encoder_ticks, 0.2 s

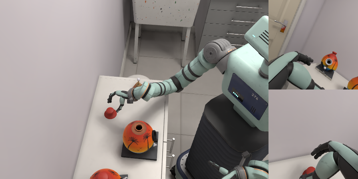R joints 25 21 0 112 20 -116 131, 543 -362 125, 58 3 -81, 16 -98 8, 54, tips 13 6 104, 18 72 105, 4 72 105. L joints -19 11 -11 141 34 -38 70, 375 132 147, 50 -83 -26, -87 -48 -11, 81, tips 13 10 103, 18 -89 104, 3 -89 105. Torso joints 244. Base. Camera 827 334 1188, -31 -54 -78, -87 50 0
2335,2288,2048,3328,2273,725,3534,54,13,6,104,18,72,105,4,72,105,1830,2178,1918,3656,2436,1616,2841,81,13,10,103,18,-89,104,3,-89,105,244,0,0,2048

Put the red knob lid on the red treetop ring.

2263,2318,2059,3322,2227,850,3594,54,13,6,104,18,72,105,4,73,105,1830,2178,1918,3656,2435,1615,2842,81,13,10,103,18,-89,104,3,-89,105,244,0,0,2048
